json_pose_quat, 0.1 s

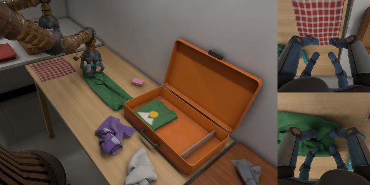R 669 213 21, 0 -7 -100, 69 72 -5, 55, tips 0 -37 179, 37 0 178, 0 37 179, -37 0 178. L 506 464 190, 0 0 -100, -72 70 0, 50, tips 0 35 179, 35 0 179, 0 -34 179, -34 0 179. Base. Camera 101 -931 850, 52 59 -61, 79 -61 8
{"right": {"position": [0.669, 0.213, 0.021], "rotation": [0.015, 0.373, 0.927, -0.031], "gripper": 0.055, "thumb": [0.000, -0.037, 0.179], "index": [0.037, 0.000, 0.178], "middle": [0.000, 0.037, 0.179], "ring": [-0.037, 0.000, 0.178]}, "left": {"position": [0.506, 0.464, 0.190], "rotation": [0.001, 0.390, -0.921, -0.002], "gripper": 0.050, "thumb": [0.000, 0.035, 0.179], "index": [0.035, 0.000, 0.179], "middle": [0.000, -0.034, 0.179], "ring": [-0.034, 0.000, 0.179]}, "base": [0.000, 0.000, 0.000]}

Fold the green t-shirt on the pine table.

{"right": {"position": [0.668, 0.212, 0.018], "index": [0.037, 0.000, 0.179], "middle": [0.000, 0.038, 0.179], "ring": [-0.037, 0.001, 0.179]}, "left": {"thumb": [0.000, 0.034, 0.179], "index": [0.034, 0.000, 0.179]}}
